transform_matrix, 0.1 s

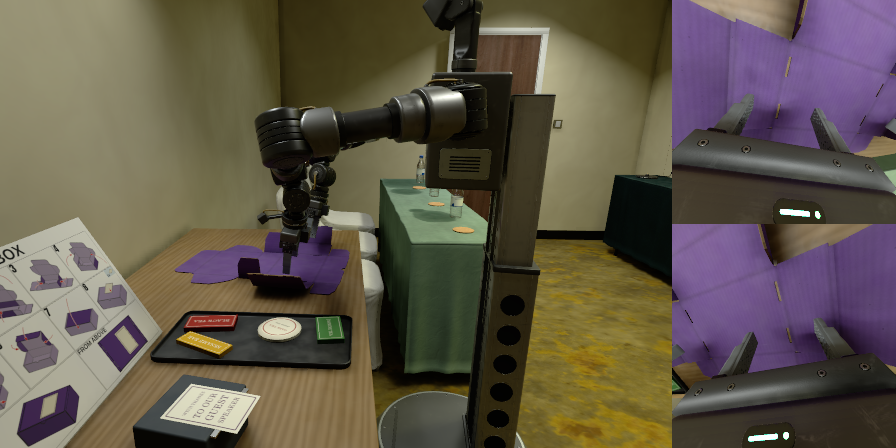R 504 -116 889, 16 23 -96, 2 -97 -23, 80. L 493 140 889, 17 -22 -96, 5 -97 23, 80. Base. Camera 146 1204 1299, 19 -95 -26, -98 -20 1
right matrix: 0.987 0.020 0.160 0.504 -0.017 -0.973 0.230 -0.116 0.160 -0.230 -0.960 0.889; gripper: 0.080
left matrix: 0.984 0.048 0.170 0.493 0.084 -0.973 -0.216 0.140 0.155 0.227 -0.961 0.889; gripper: 0.080
base: 0.000 0.000 0.000

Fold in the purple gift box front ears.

right matrix: 0.997 0.027 0.069 0.450 0.019 -0.992 0.121 -0.134 0.072 -0.119 -0.990 0.882
left matrix: 0.997 0.044 0.071 0.438 0.052 -0.992 -0.113 0.152 0.066 0.117 -0.991 0.881
